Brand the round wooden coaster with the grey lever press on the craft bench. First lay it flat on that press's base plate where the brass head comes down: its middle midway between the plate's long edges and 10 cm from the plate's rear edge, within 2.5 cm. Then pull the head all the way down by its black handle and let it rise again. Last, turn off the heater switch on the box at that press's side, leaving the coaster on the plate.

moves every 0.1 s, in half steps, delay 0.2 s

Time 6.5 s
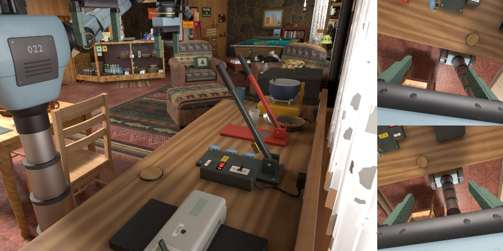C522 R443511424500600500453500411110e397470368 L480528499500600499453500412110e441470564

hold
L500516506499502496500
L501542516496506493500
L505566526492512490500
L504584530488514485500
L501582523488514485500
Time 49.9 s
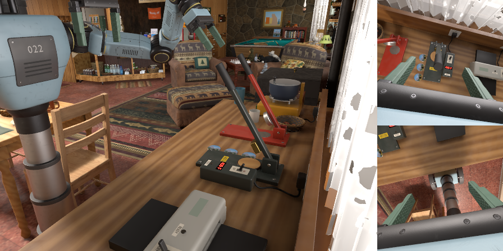C522 R443511424499600500453500411110e397470368 L523519471554579471453500412096e471526537

hold
hold
hold
hold
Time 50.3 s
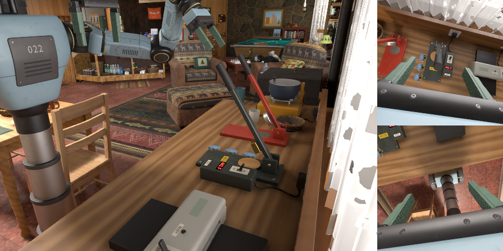C522 R443511424499600500453500411110e397470368 L523519471554579471453500412096e471526537

hold
hold
hold
hold
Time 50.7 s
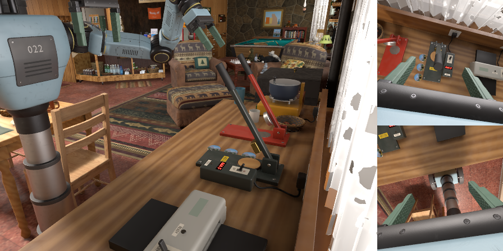C522 R443511424499600500453500411110e397470368 L523519471554579471453500412096e471526537

hold
hold
hold
hold
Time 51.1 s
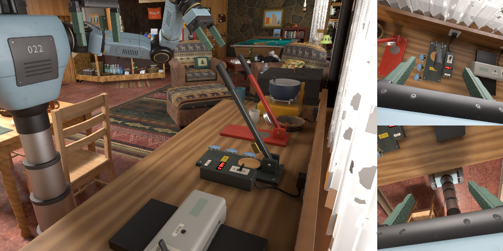C522 R443511424499600500453500411110e397470368 L523519471554579471453500412096e471526537

hold
hold
hold
hold
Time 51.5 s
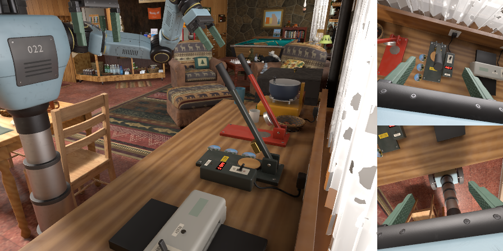C522 R443511424499600500453500411110e397470368 L523519471554579471453500412096e471526537

hold
hold
hold
hold
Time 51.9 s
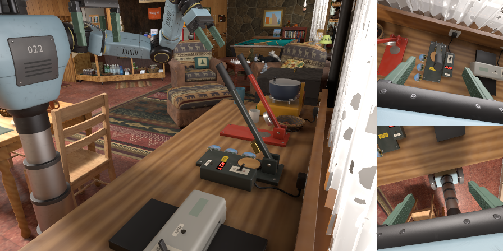C522 R443511424499600500453500411110e397470368 L523519471554579471453500412096e471526537

hold
hold
hold
hold
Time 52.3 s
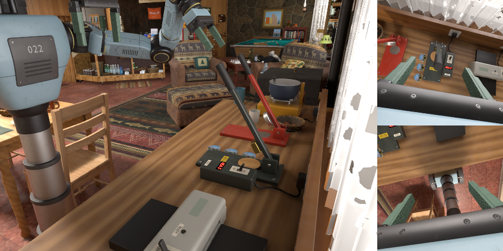C522 R443511424499600500453500411110e397470368 L523519471554579471453500412096e471526537

hold
hold
hold
hold
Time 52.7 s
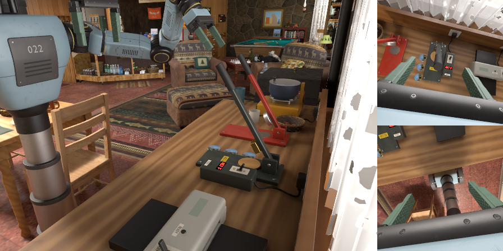C522 R443511424499600500454500411110e397470368 L523519471554579471453500412096e471526537

hold
hold
hold
hold
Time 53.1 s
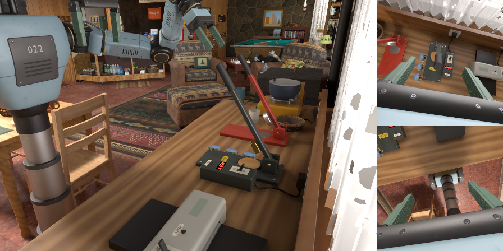C522 R443511424499600500453500411110e397470368 L523519471554579471453500412096e471526537

hold
hold
hold
hold
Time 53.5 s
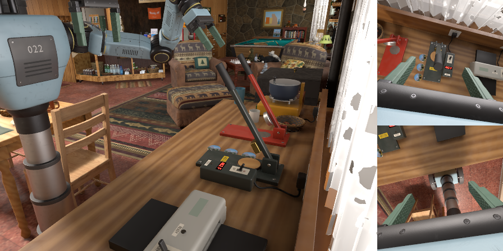C522 R443511424499600500453500411110e397470368 L523519471554579471453500412096e471526537

hold
hold
hold
hold
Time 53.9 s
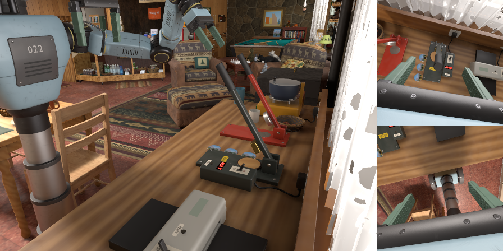C522 R443511424499600500454500411110e397470368 L523519471554579471453500412096e471526537

hold
hold
hold
hold
